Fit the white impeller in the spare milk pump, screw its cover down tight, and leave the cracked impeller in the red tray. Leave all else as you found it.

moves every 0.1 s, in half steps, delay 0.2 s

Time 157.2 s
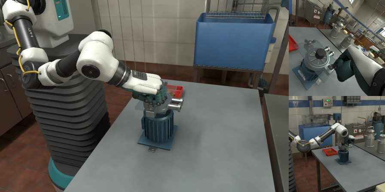C532 R500587380522597512597478504000t521544580i517549625m506544575r490540566l478539560e404573415

R468496511i501496499
R474496519
R482496528i501494498
R491498527i501494498
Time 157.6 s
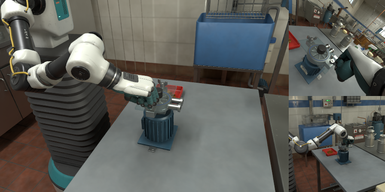C532 R494587380522597512597477503000t521544580i517552626m506544575r490540566l478539560e396573412

R495498518
Ri501497499
Ri500498499
Ri500499500
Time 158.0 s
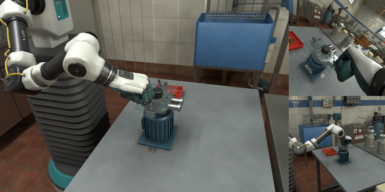C532 R491587383522597512597478503000t521544580i518546624m506544575r490540566l478539560e393575412

hold
R499478503i499502501
R499446503i499502501
R501436502499490503500i500502501
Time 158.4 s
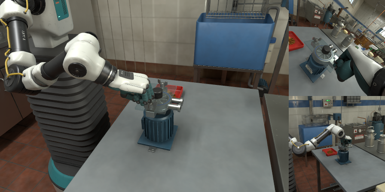C532 R492587383522597512597478503000t521544580i518544623m506544575r490540566l478539560e393575412

R505454502495468507500
R510472502492452511500i500501500
R512482503492448511500
R513488505491448509500
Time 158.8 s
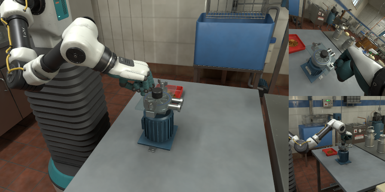C532 R492578383518598512597480514000t521544580i518547624m506544575r490540566l478539560e399570410

R514492507488448508500
R514498507486448509500
R512502506486448507500
R509506505487452504500
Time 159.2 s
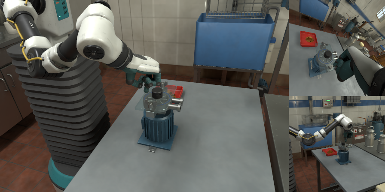C532 R495576383507599510585489552000t521544580i517547624m506544575r490540566l478539560e417559413

R504512505488458503500
R501510506492468502500
R498504505494482501500
hold
